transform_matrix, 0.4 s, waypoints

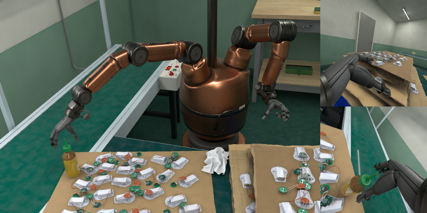R 188 -868 178, 10 -4 -99, 5 -100 4, 81, tips 12 -11 103, 18 88 105, 4 90 106, -10 90 102. L 485 1 170, 52 -76 -40, -85 -43 -30, 81, tips 13 11 103, 20 -89 104, 5 -89 105, -9 -34 56. Camera 1469 -962 1043, -79 34 -51, 43 90 -7
right matrix: 0.993 0.048 0.104 0.188 0.052 -0.998 -0.038 -0.868 0.101 0.044 -0.994 0.178; gripper: 0.081; thumb: 0.012 -0.011 0.103; index: 0.018 0.088 0.105; middle: 0.004 0.090 0.106; ring: -0.010 0.090 0.102
left matrix: -0.055 -0.855 0.516 0.485 -0.490 -0.427 -0.760 0.001 0.870 -0.295 -0.395 0.170; gripper: 0.081; thumb: 0.013 0.011 0.103; index: 0.020 -0.089 0.104; middle: 0.005 -0.089 0.105; ring: -0.009 -0.034 0.056

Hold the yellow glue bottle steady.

right matrix: 0.919 -0.175 0.354 0.161 -0.124 -0.979 -0.162 -0.858 0.375 0.105 -0.921 0.174; index: 0.018 0.089 0.104
left matrix: -0.056 -0.855 0.516 0.485 -0.490 -0.427 -0.760 0.001 0.870 -0.295 -0.395 0.170; thumb: 0.013 0.010 0.103
